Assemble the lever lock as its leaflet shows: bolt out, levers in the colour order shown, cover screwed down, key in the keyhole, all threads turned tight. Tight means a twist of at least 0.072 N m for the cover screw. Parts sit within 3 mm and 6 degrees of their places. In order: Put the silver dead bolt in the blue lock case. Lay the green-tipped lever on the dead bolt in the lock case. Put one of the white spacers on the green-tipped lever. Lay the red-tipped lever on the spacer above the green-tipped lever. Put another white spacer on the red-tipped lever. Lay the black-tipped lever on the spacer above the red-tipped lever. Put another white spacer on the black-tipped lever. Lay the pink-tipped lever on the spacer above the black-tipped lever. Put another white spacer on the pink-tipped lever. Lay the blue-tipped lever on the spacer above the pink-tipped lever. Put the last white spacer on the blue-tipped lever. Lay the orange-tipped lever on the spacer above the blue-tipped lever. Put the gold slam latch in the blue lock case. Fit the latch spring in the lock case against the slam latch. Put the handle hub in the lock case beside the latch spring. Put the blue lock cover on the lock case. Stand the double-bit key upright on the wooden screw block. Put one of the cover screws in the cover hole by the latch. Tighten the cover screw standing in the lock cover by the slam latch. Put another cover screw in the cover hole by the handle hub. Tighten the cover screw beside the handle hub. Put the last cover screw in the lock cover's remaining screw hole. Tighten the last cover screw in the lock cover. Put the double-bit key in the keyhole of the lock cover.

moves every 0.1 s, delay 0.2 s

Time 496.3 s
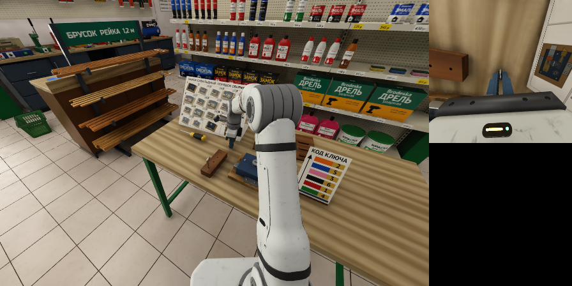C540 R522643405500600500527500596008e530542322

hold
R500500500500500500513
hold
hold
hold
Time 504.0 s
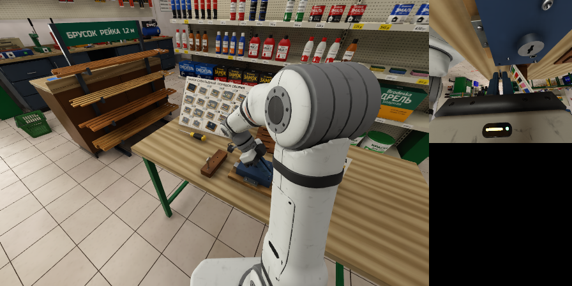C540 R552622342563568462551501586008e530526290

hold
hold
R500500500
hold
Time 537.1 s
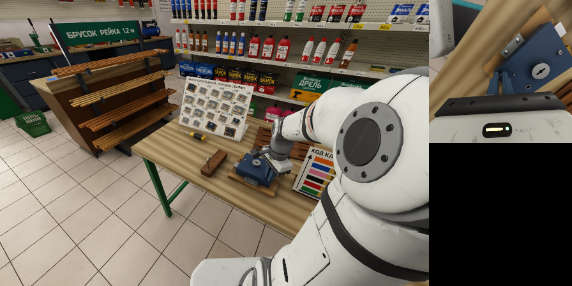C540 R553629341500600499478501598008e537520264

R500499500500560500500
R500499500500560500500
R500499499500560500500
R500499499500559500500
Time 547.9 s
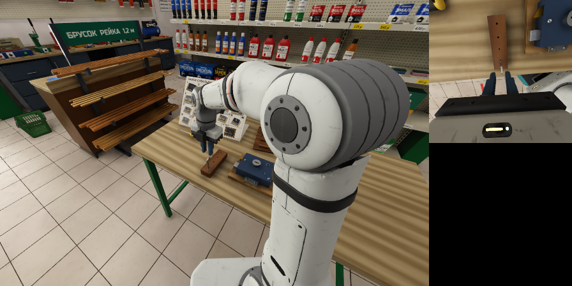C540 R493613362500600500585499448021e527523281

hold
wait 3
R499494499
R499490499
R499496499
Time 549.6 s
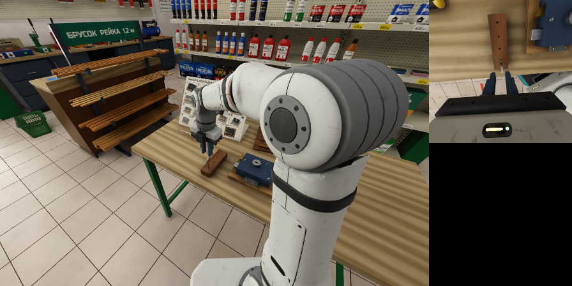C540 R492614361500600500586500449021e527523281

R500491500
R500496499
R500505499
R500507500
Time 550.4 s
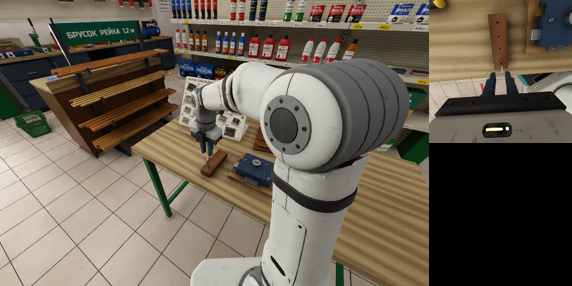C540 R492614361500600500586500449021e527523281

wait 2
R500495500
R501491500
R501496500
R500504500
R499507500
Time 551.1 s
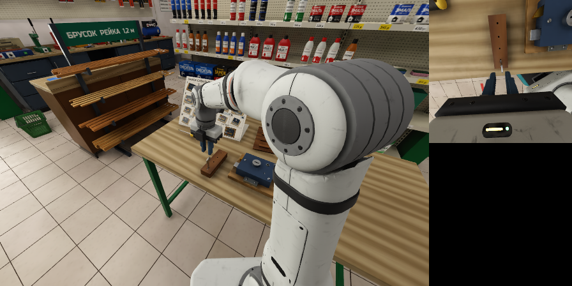C540 R492611361500600500586500449021e527523280

R500504500
hold
R500501500
hold
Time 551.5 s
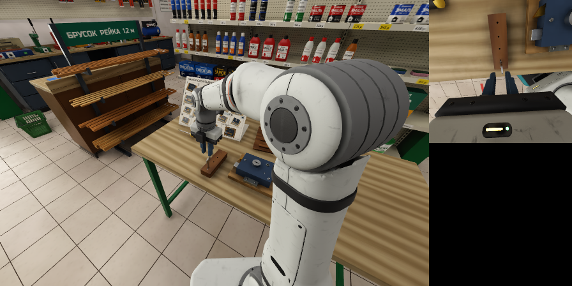C540 R492614361500600500586500449021e527523281

hold
hold
R500494500
R500490500
R500496500
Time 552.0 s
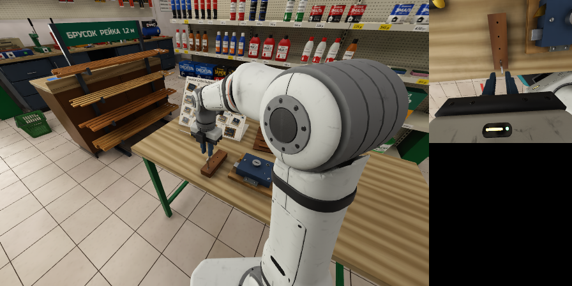C540 R492614361500600500586500449021e527523281

R500505500
R500507500
hold
R500501500
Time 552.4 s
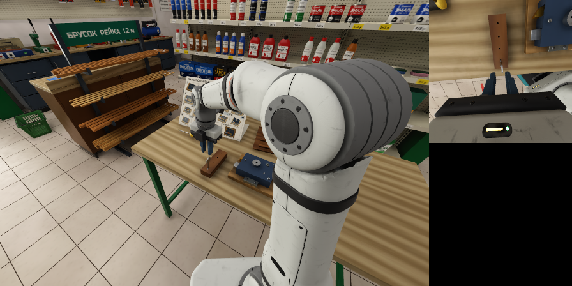C540 R492613361500600500586500449021e527523280

R500501500
hold
hold
hold
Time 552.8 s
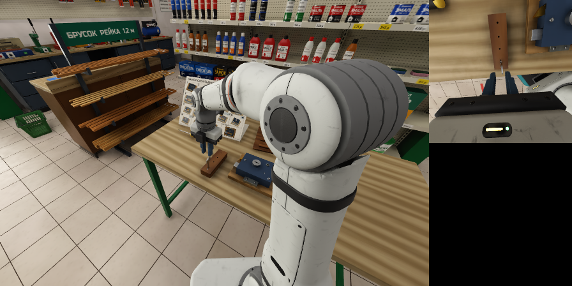C540 R492614361500600500586500449021e527523281

R500494500
R500490500
R500496500
R500505500
R500507500
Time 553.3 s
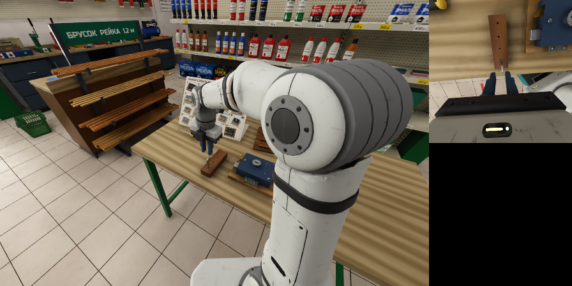C540 R492612361500600500586500449021e527523280

R501504499
R500502500
hold
hold
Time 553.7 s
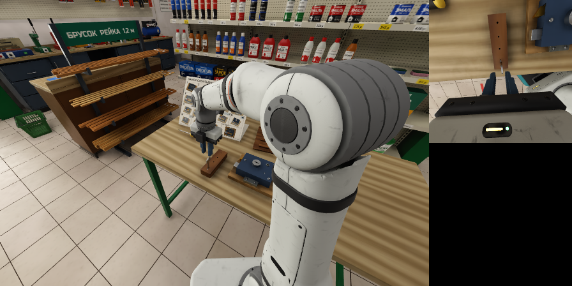C540 R492613361500600500586500449021e527523281

hold
hold
R501507500501501500500
R501515500502501499500
R501519501
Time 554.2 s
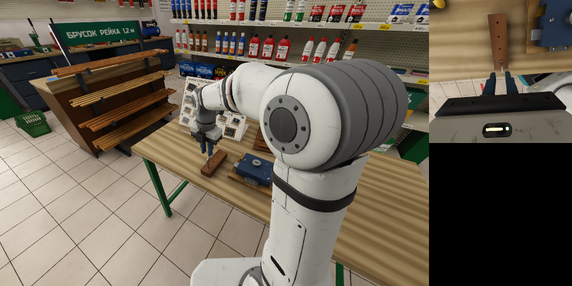C540 R492614361500600500586500449021e527523281

R500519501
R500515500
R500511499
R500506500
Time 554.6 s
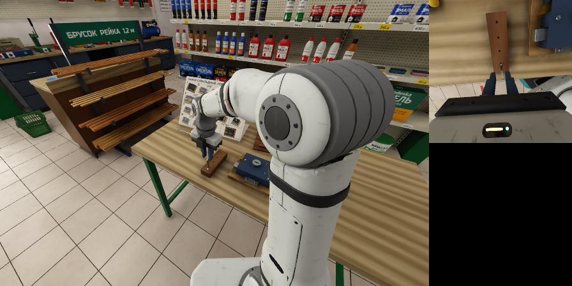C540 R492621362501600502585500448021e526524283

hold
hold
R500500500500500500479
hold
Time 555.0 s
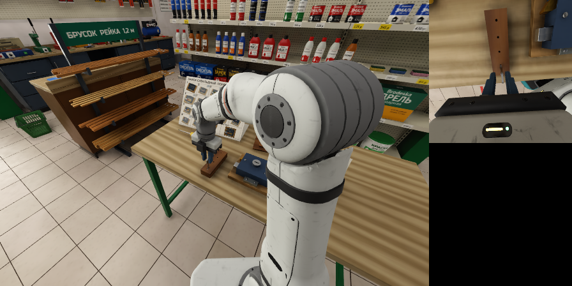C540 R492624362501600502585500448021e525524284

hold
hold
hold
hold
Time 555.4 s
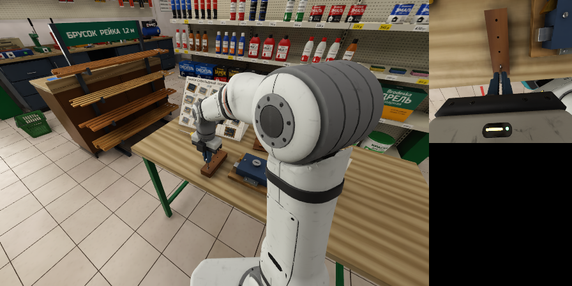C540 R492624362501600502585500448004e525524284

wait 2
R500490500
R500479500
R500472499
R503473499500498500500
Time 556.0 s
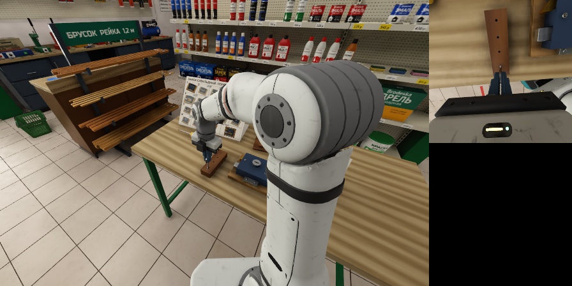C540 R493623362501600502585500448003e525524283

R514477500499488499500
R528481499499475499500
R542483499499463500500
R551484498499456500500
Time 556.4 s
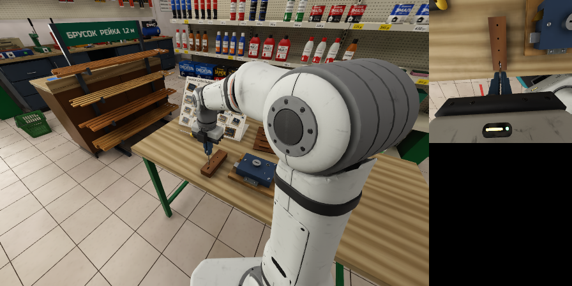C540 R495612362501600501589499454003e528523279

R552486499499452499500
R550487499499451499500
R547487499499450499500
R545488499500451499500
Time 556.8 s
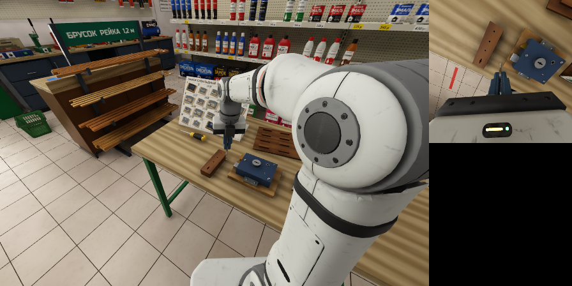C540 R515605361500600501599500515003e533521273

R543488499500456499500
R541490499500464499500
R532496499499479499500
R521504499
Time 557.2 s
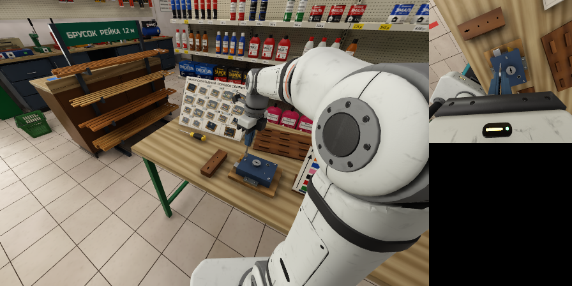C540 R534600361499600500566501575003e536521270

R510511500
R503515500
R500513500
R500510500
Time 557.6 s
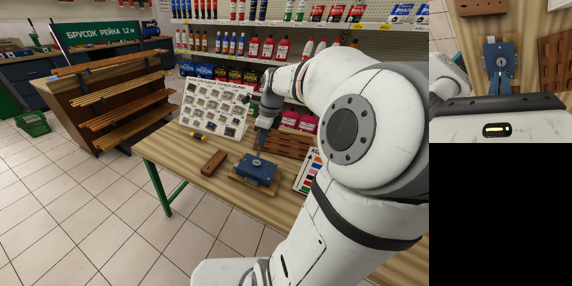C540 R544601360500600499551501586003e537521270

R500506500
R500504500
R500502500
hold
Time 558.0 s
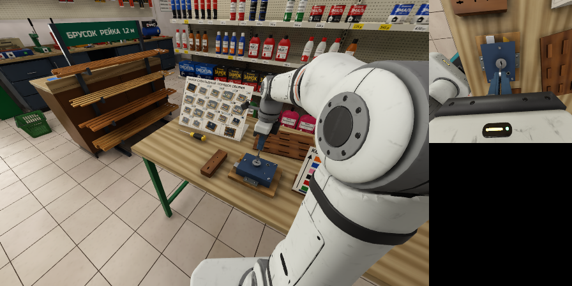C540 R544605360500600499551501586003e537521272

R500500500
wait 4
R501501500501500501500
R501503500
R501504500
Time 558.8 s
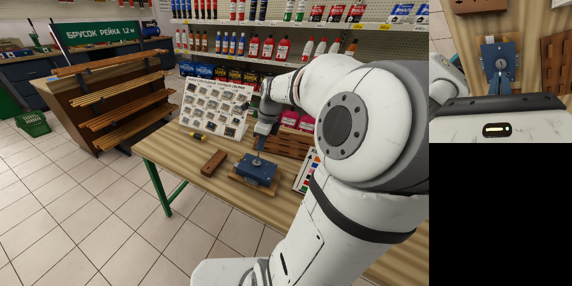C540 R544606360500600499551501586003e537521272

R500504500
R500504500
R500504500
R500503500
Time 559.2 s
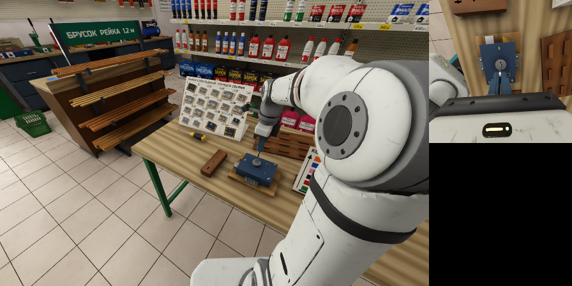C540 R544608360499600500551501586003e537521272

R500503500
hold
R500501500
hold
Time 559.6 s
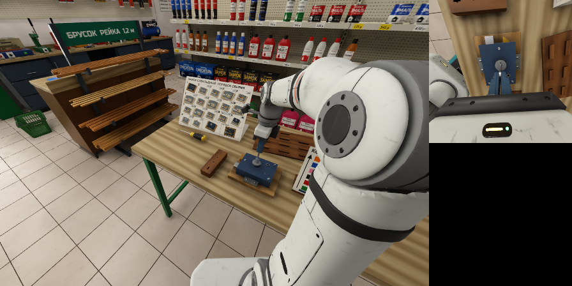C540 R544609360499600500551501586003e537521272

hold
R500508500
R500516500
R501519500
R500517500
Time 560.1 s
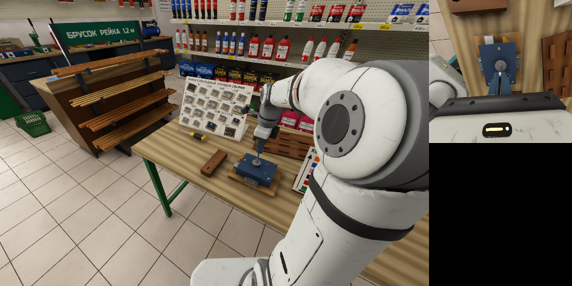C540 R544611360499600500551501586003e537521273

R500513500
R500508500
R500505500
R500504500
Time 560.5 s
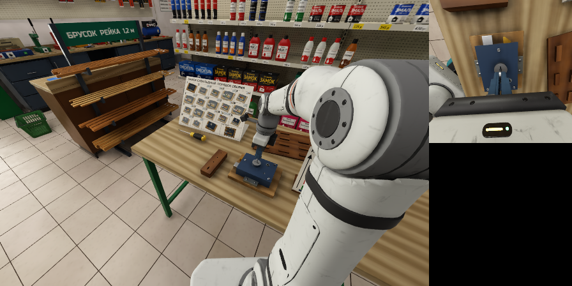C540 R544618360499600500551501586003e538522276

hold
R500501500
hold
hold
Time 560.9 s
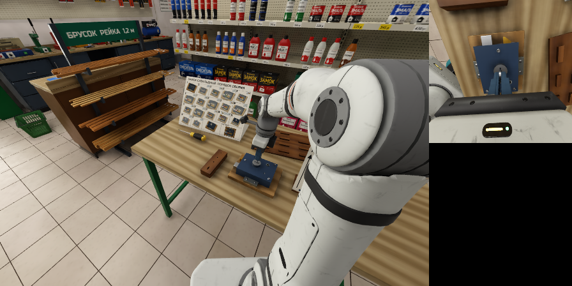C540 R545620361499600500551501586003e538522277

R500501500500499500513
hold
hold
hold
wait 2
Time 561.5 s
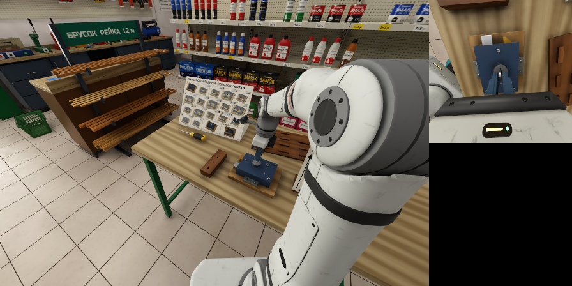C540 R545620361499600500550501586014e538522277

hold
hold
R500489500
R500478500500500500518
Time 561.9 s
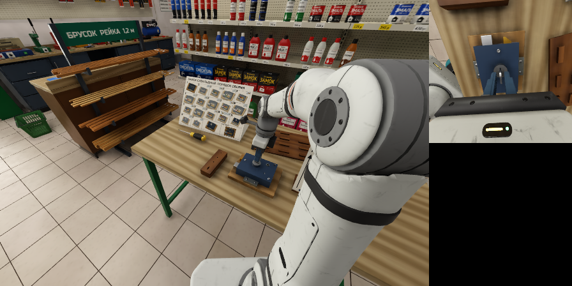C540 R545620361499600500550501586016e538522277

R500469499
R500463500500500500540
R500461500500501500535
R500463500499500500538
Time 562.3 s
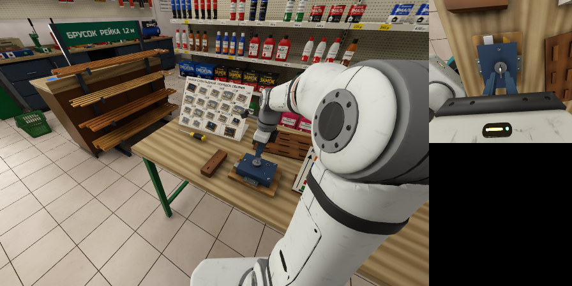C540 R544612360499600500550501586023e538521273

R500470500
R500480500500500500500
R500490500
hold
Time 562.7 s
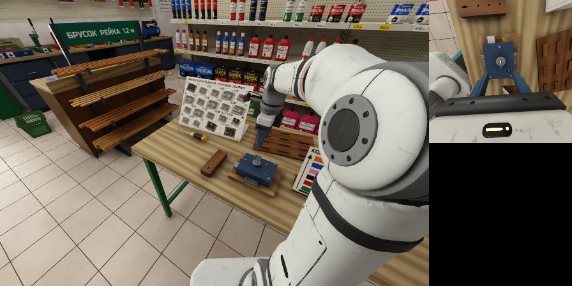C540 R544597361499600499550501586059e537521270

R500500500
hold
hold
hold
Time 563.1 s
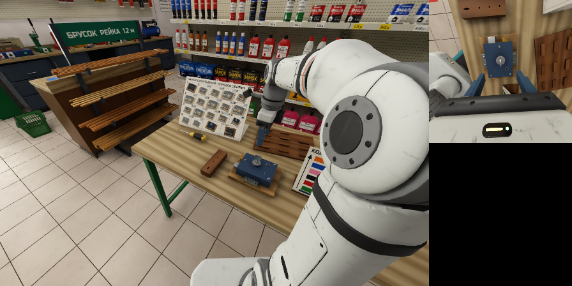C540 R544594361499600500551501586070e537521269

hold
hold
hold
hold
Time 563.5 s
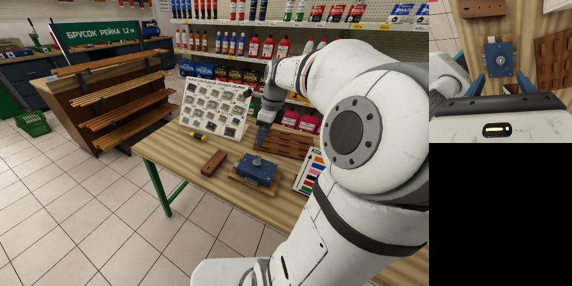C540 R544594360499600500551501586070e537521269

hold
hold
hold
hold
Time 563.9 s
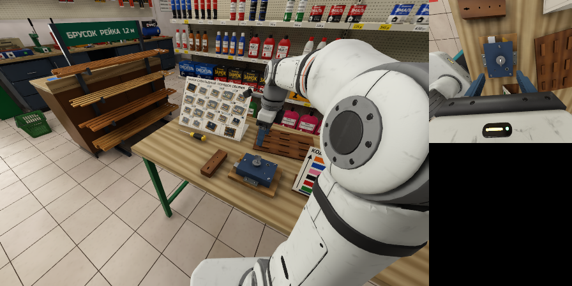C540 R544594360499600500551501586070e537521269

done
